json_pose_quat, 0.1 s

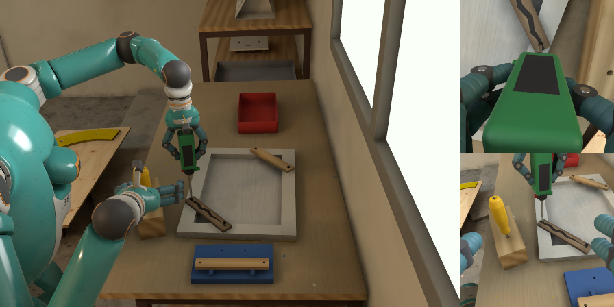R 373 -181 259, 31 87 -37, 94 -34 -1, 100, tips 0 -59 145, 12 58 146, -12 58 147. L 471 57 187, 2 -1 -100, -100 2 -2, 35, tips 0 26 144, 12 -26 146, -12 -26 146. Base. Camera 393 -1069 870, 15 84 -52, 98 -20 -5
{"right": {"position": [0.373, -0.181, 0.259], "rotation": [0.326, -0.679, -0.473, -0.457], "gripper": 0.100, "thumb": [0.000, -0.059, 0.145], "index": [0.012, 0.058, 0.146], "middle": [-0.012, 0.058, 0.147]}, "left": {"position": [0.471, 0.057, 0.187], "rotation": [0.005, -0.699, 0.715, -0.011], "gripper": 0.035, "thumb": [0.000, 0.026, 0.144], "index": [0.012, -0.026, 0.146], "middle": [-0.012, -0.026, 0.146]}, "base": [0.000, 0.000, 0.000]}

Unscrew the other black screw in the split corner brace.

{"right": {"position": [0.374, -0.181, 0.260], "rotation": [0.325, -0.679, -0.473, -0.458], "middle": [-0.012, 0.058, 0.146]}, "left": {"position": [0.470, 0.059, 0.180], "rotation": [0.004, -0.699, 0.715, -0.006], "gripper": 0.020, "thumb": [0.000, -0.008, 0.128], "index": [0.012, 0.002, 0.135], "middle": [-0.012, 0.002, 0.135]}}
